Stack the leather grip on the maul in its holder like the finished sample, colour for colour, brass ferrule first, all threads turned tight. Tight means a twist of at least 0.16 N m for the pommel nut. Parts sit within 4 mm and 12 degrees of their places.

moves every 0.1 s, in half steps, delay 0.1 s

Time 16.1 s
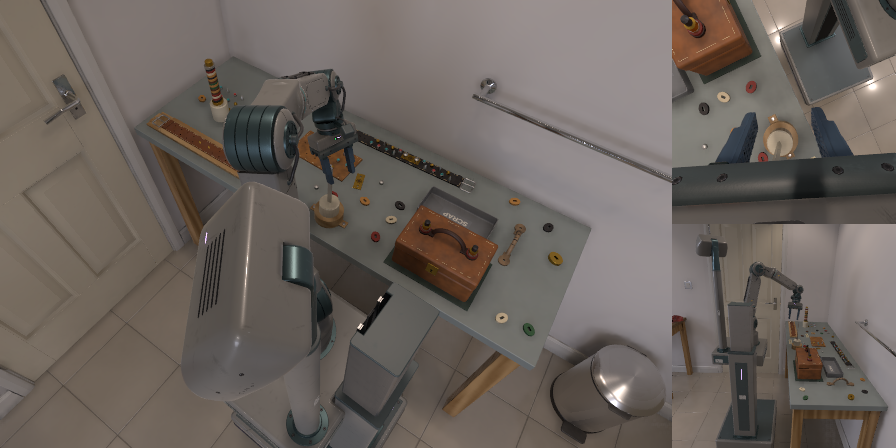C555 R509709431521593470418500442055e474619371

R547510494497494497500
R592520490495490497500
R617526488495488497500
R617526490497486497500
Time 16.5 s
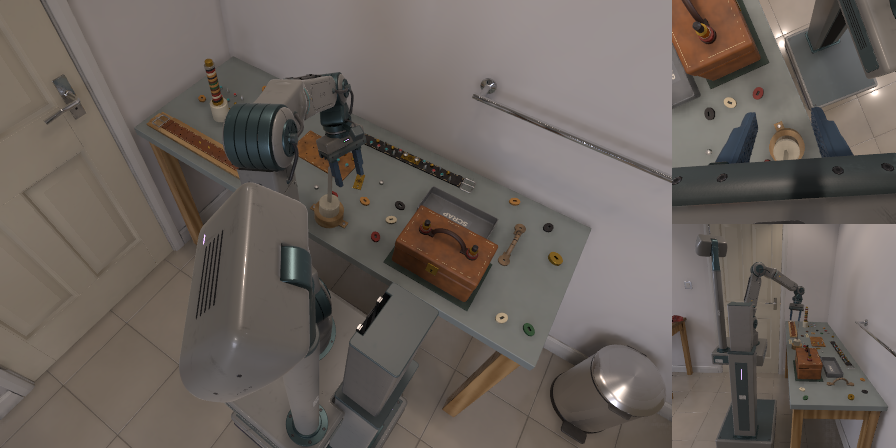C555 R518711430524592468420500439055e475620374

R615526490497486495500
R617526490495486495500
R617526490495486495500
R617526490497486495500e527526555
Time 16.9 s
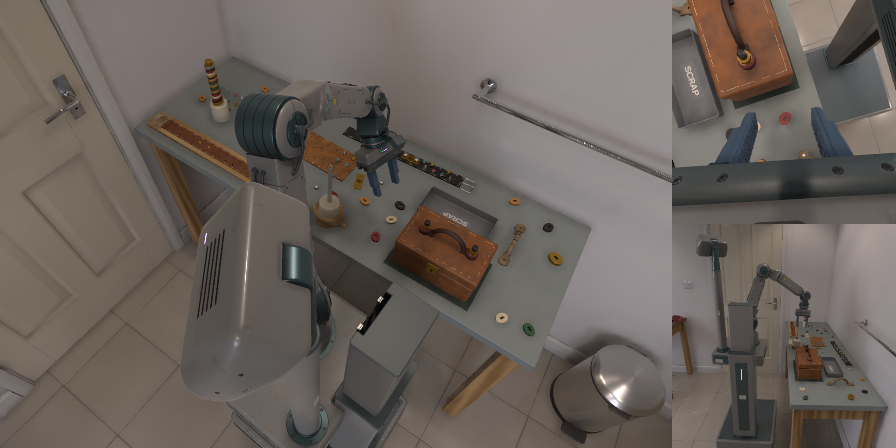C555 R542717427529590468426500432055e478623383

R615526490497486495500
R615526490497486495500
R616526492497486495500
R617524490497488495500
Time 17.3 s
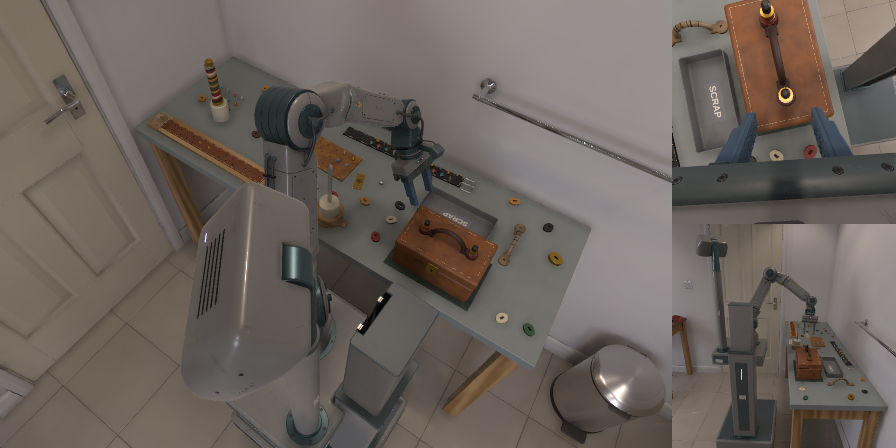C555 R566722425534589469433500426055e485628394

R614526492495488495500
R614528492497486495500
R614530492497486495500
R614532492497486495500
